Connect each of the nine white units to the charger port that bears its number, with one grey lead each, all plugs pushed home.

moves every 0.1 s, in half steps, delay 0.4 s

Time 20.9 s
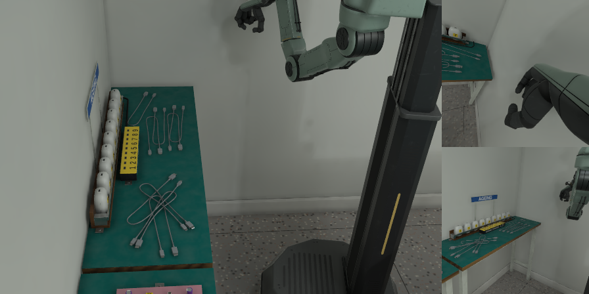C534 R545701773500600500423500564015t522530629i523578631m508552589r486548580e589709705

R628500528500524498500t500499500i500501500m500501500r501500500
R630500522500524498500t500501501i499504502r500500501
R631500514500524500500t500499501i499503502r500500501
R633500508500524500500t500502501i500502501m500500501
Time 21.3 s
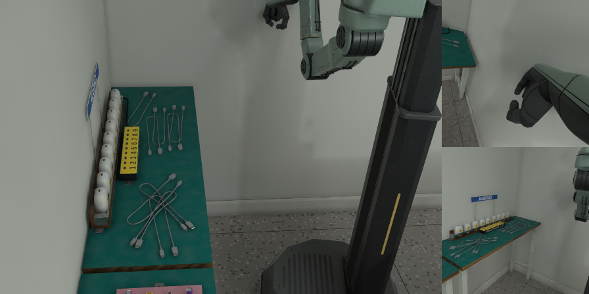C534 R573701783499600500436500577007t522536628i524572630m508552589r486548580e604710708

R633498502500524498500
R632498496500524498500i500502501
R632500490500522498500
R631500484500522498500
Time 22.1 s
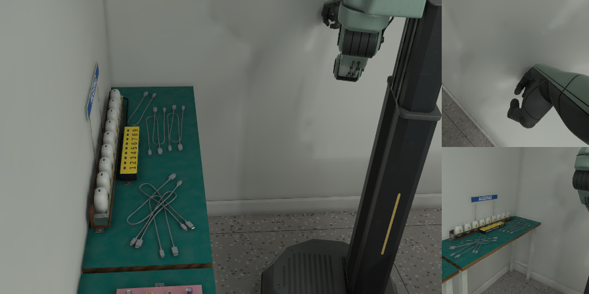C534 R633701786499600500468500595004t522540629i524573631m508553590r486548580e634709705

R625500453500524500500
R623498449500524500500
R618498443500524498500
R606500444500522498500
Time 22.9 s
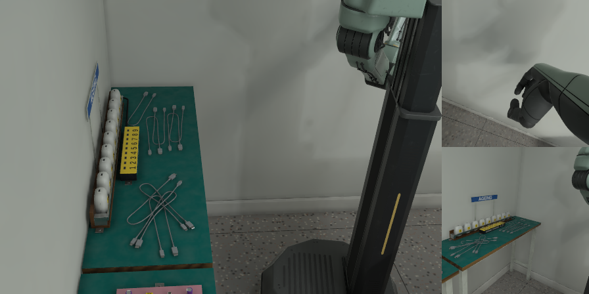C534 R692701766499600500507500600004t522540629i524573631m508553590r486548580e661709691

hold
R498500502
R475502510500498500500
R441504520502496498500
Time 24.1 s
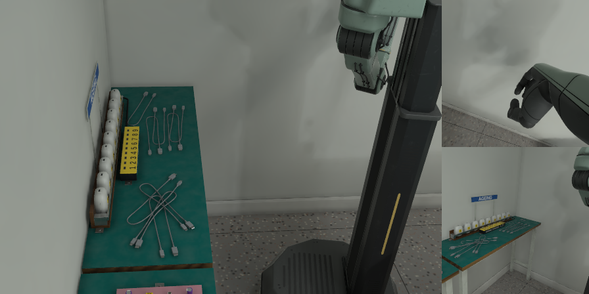C534 R661703773503600504500496600004t522540629i524573631m508553590r486548580e641717695

R352504475508488501500
R353502467508486503500
R356500457508484505500
R362500446508486505500
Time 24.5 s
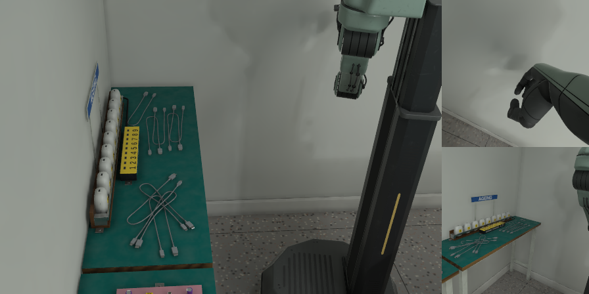C534 R623705774503599512488489599004t522540629i524573631m508553590r486548580e622724693

R367500436506486506500
R370498426507484508500
R372496423507480508500
R372496423504478506500
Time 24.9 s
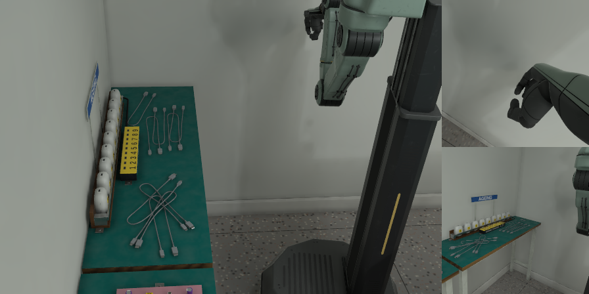C534 R594705766500598518479483596004t522540629i524573631m508553590r486548580e606730686

R370498428502472504500
R370500429500468504500
R372500425498466502500
R375500417498464500500
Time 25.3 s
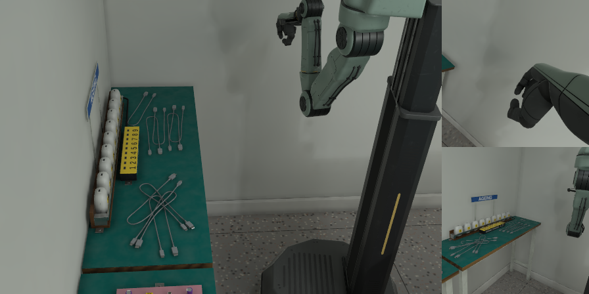C534 R565704750493597523468476591004t522540629i524573631m508553590r486548580e592735676

R383500409498464502500
R388500402498466502500
R396500395498466502500
R401500389498466502500
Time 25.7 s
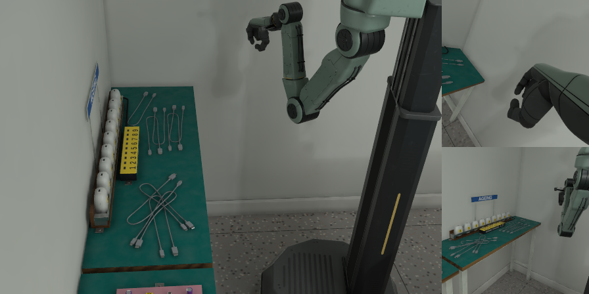C534 R536704733487597521447475581004t522540629i524573631m508553590r486548580e581735669

R411500382500466500500
R416500376500464500500
R426498371498464502500
R434498367498466502500
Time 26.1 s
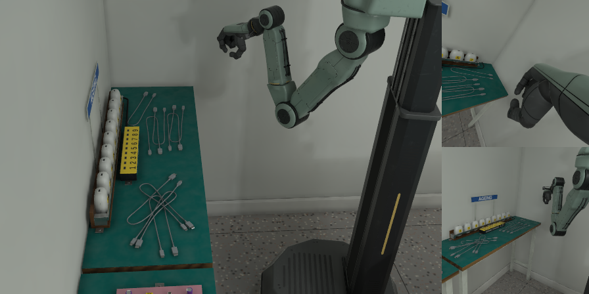C534 R508704706481597516426475563004t522540629i524573631m508553590r486548580e571735660

R444500364498466500500
R451500359498466500500
R461500357498466500500
R471500354498464500500
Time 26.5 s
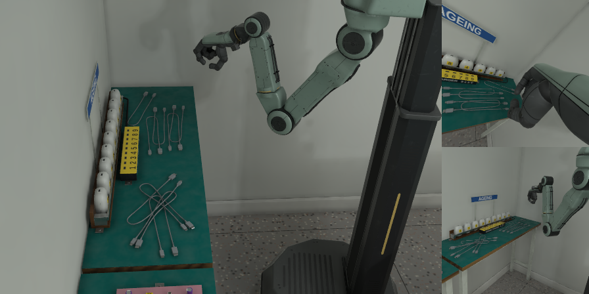C534 R493704681478597512414475544004t522540629i524573631m508553590r486548580e564735649

R481500353498464500500
R489500352498466500500
R499500352498466500500
R509500355498466500500
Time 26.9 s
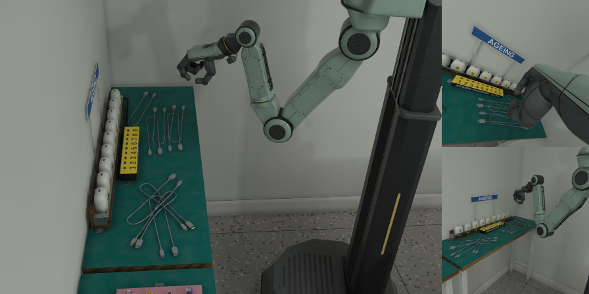C534 R483704649476597506405475520004t522540629i524573631m508553590r486548580e559735636

R516500366498468500500
R519500384498472500500
R518500416498480500500
R512500447498486500500
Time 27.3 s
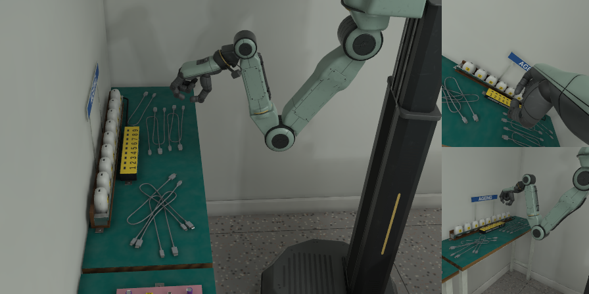C534 R482704615475597500403475495004t522540629i524573631m508553590r486548580e559735622

R506500473
hold
hold
hold
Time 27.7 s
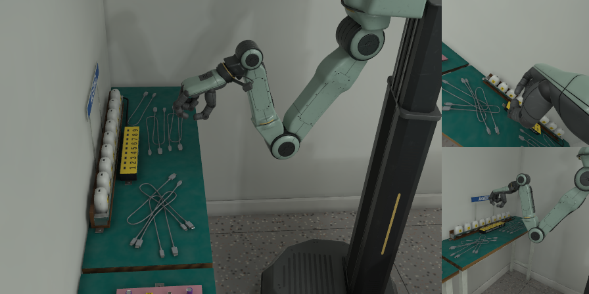C534 R486704591475597495406475477004t522540629i524573631m508553590r486548580e560735614

hold
B500500496
B500500489
B500500480
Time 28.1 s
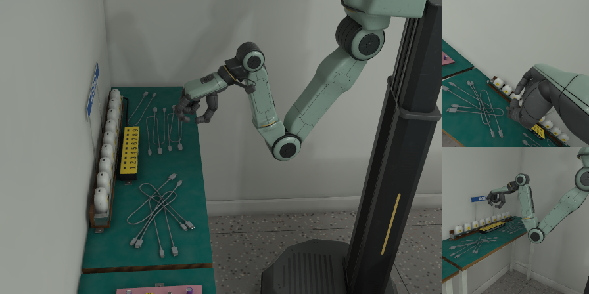C534 R486704590475597494406475476004t522540629i524573631m508553590r486548580e561735614

B500500472
R500500502 B500500465
R500500502 B500500459
R500500502 B500500453
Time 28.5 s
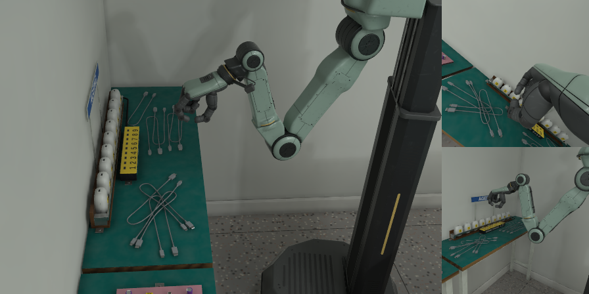C534 R485704594475597495406475479004t522540629i524573631m508553590r486548580e560735616

B500500448
R500500502 B500500444
B500500440
B500500437
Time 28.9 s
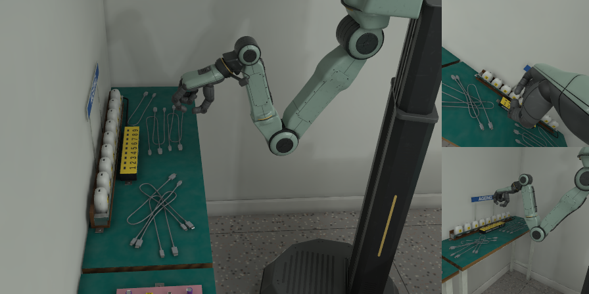C534 R483704610475597497404475489004t522540629i524573631m508553590r486548580e560735625

B500500435
B500500435
B500500435
B500500436
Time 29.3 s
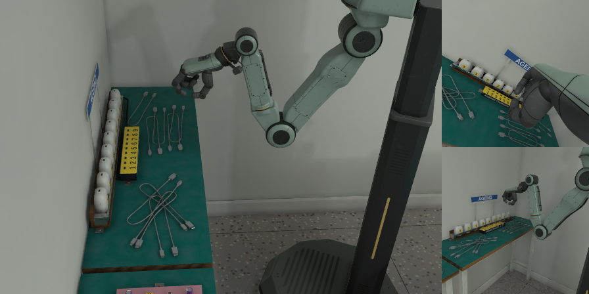C534 R483704641475597502404475509004t522540629i524573631m508553590r486548580e561735638

B500500438
B500500442
B500500446
B500500450
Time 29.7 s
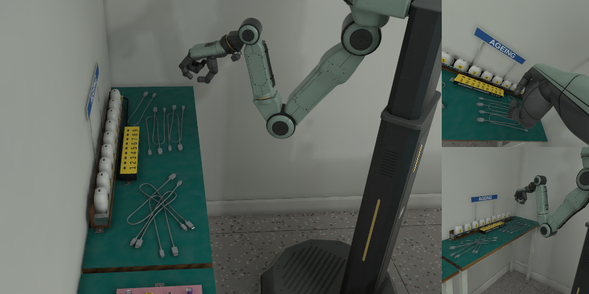C534 R488704667476597507407475526004t522540629i524573631m508553590r486548580e565735652

B500500456
B500500463
B500500469
R498500499 B500500476
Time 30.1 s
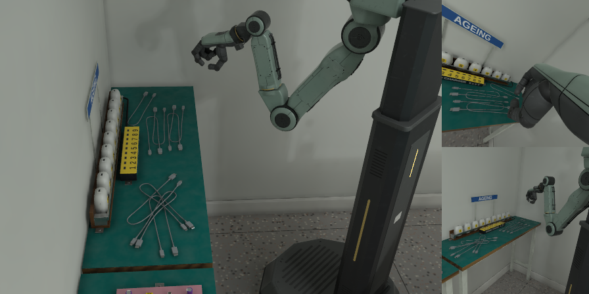C534 R498704692477597511413475542004t522540629i524573631m508553590r486548580e571735663

B500500484
R498498499 B500500493
B503500499
R498500499 B511500501
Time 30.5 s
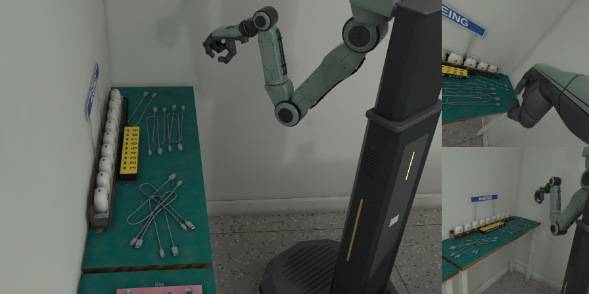C534 R507704707479597514419475552004t522540629i524573631m508553590r486548580e575735669

B522500500
B533500500
B542500500
B548500500
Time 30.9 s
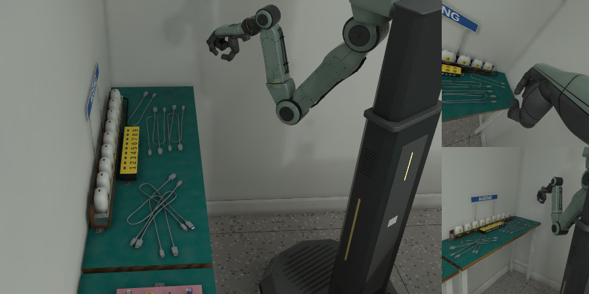C534 R507703709479597514419474553004t522540629i524573631m508553590r486548580e574735671

B553500500
B556500501
B556500501
B554500500
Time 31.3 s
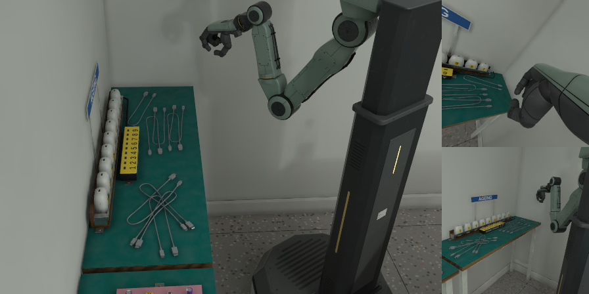C534 R498704722479597514419475553004t522540629i524573631m508553590r486548580e564735685

B550500500
B544500500
B536500500
R502498497 B527500500
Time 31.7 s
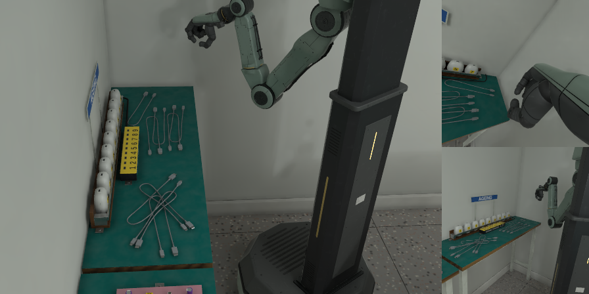C534 R482704742479597514419475553004t522540629i524573631m508553590r486548580e549735705

B517500500
B506500501
B500500505
B499500513
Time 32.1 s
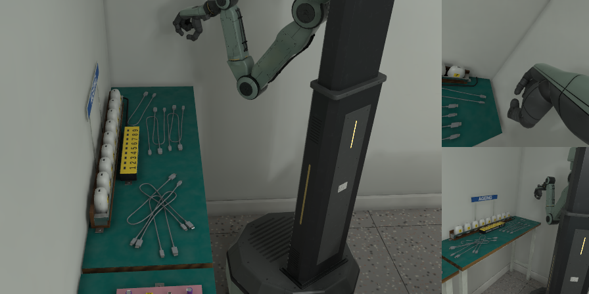C534 R471704757479597514419475553004t522540629i524573631m508553590r486548580e539735719

B500500522
B500500530
R497502500 B500500536
R500500497500498500500 B500500543
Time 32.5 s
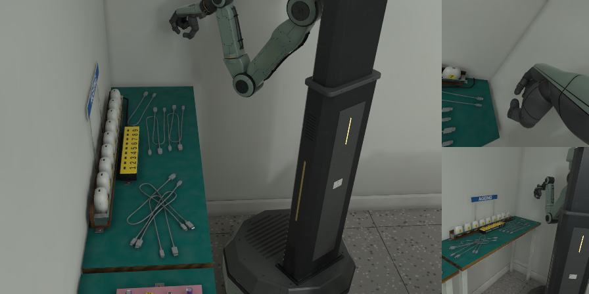C534 R469704757479597514419475552004t522540629i524573631m508553590r486548580e537735719

B500500549
B500500555
R499500499 B500500559
B500500562
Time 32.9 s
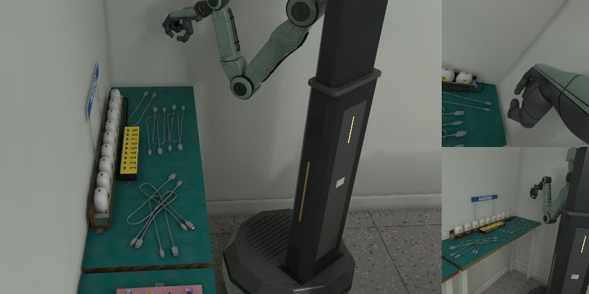C534 R461704744477597511414475544004t522540629i524573631m508553590r486548580e533735712

B500500564
B500500565
B500500564
B500500562
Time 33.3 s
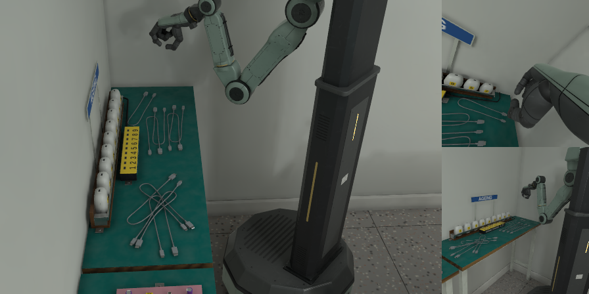C534 R450704716476597507407475525004t522540629i524573631m508553590r486548580e527735701

B500500560
B500500557
B500500553
B500500547
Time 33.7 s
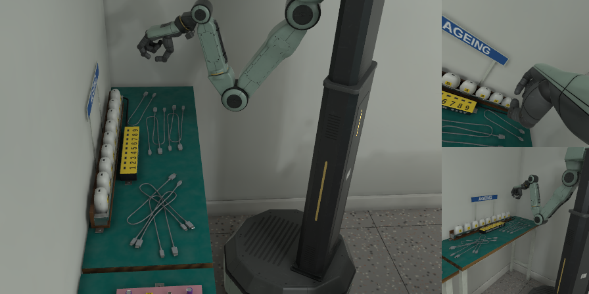C534 R445704687475597502403475506004t522540629i524573631m508553590r486548580e523735687

B500500541
R500500502 B500500534
B500500526
B500500518
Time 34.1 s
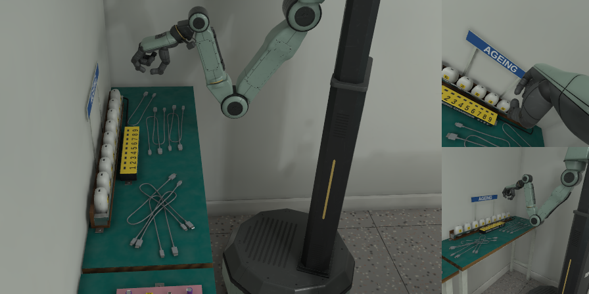C534 R445704662475597498404475490004t522540629i524573631m508553590r486548580e522735675

R499500504 B500500510
hold
hold
hold
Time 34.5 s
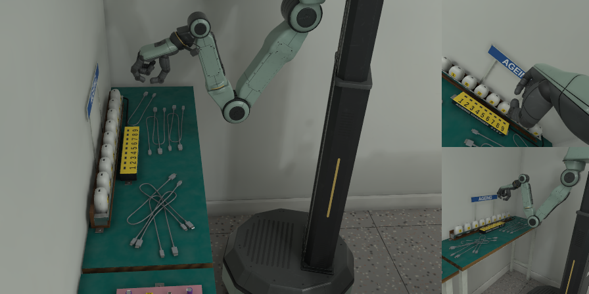C534 R447704651475597496405475482004t522540629i524573631m508553590r486548580e522735669

hold
hold
R500490500e500490500
R500474500e500474500
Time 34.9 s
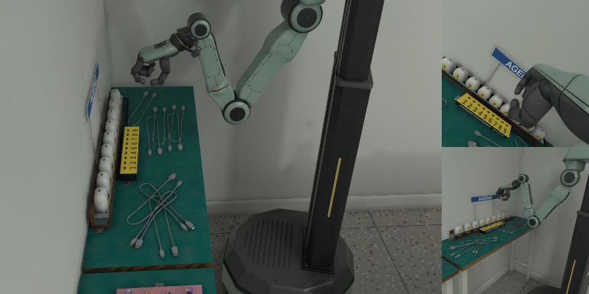C534 R447704649475597495405475481004t522540629i524573631m508553590r486548580e522735669

R500460500e500462500
R500454500e498456498
R500454500e498456500
R500464500e504460501
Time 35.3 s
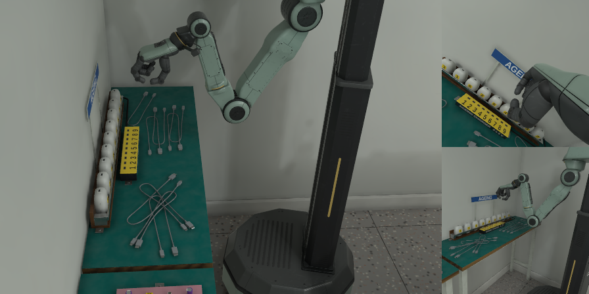C534 R447701649475597495405475481004t522540629i524573631m508553590r486548580e522732669

R500478500e506476501
hold
hold
hold
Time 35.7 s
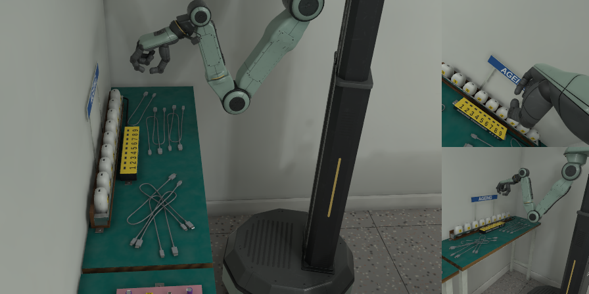C534 R447691649475597495405475481004t522540629i524573631m508553590r486548580e522722669

hold
hold
R501498506500510498500
R500502514497522496500
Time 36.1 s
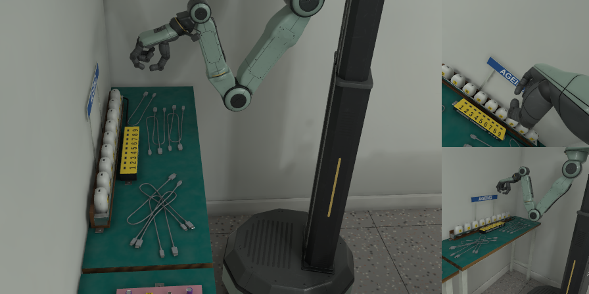C534 R447691649475597495405475481004t522540629i524573631m508553590r486548580e522722669

R497522535495536497500
R496544557495548495500
R496562571495552493500
R495574577497552492500
